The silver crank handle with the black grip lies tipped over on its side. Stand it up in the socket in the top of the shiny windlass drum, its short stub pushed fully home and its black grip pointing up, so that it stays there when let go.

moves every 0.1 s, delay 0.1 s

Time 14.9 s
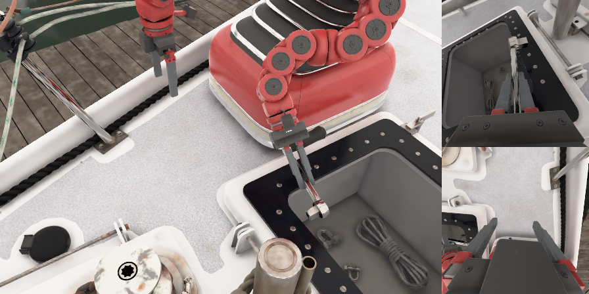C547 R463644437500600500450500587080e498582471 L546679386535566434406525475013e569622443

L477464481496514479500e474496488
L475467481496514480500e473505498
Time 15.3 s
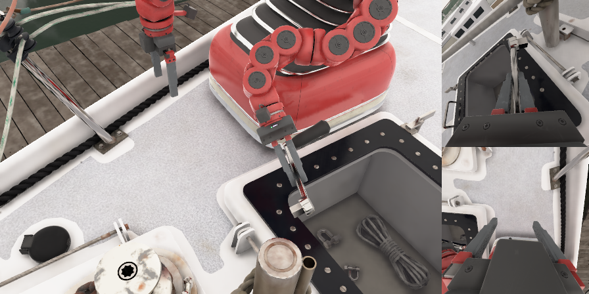C547 R463644437500600500450500587080e498582471 L539669380538555425411545488013e561621439

L472472480496514480500e475505499
L471473480497514480500e476502495
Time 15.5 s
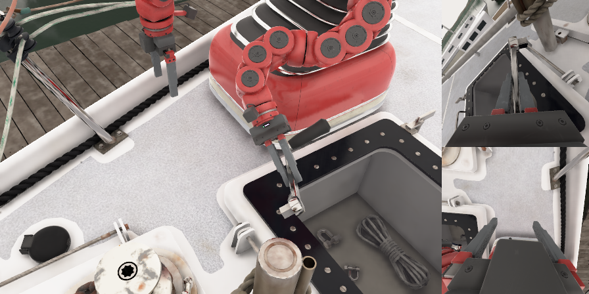C547 R463644437500600500450500587080e498582471 L535665377538549421416555494013e557622440

L470473479496514480500e477499491
L470474479496514480500
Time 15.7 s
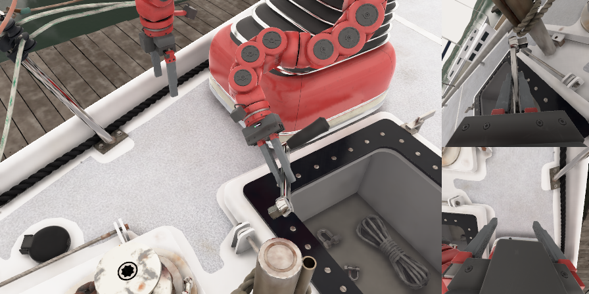C547 R463644437500600500450500587080e498582471 L530661373536544418423563499013e553623439

L470476479496514480500
L469477479497514480500
